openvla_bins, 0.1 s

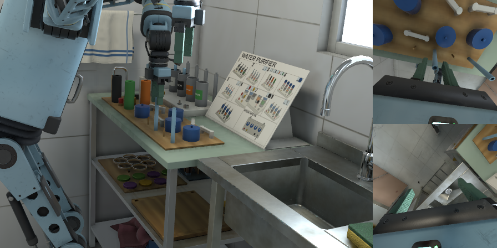R -7 -173 1252, -7 96 28, 19 -27 95, 110. L -102 -83 1755, -5 96 28, 44 27 -86, 36. Base. Camera 543, 6 -96 -28

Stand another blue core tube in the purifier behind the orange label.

128 128 128 128 128 128 255 128 128 128 128 128 128 0 128 128 128
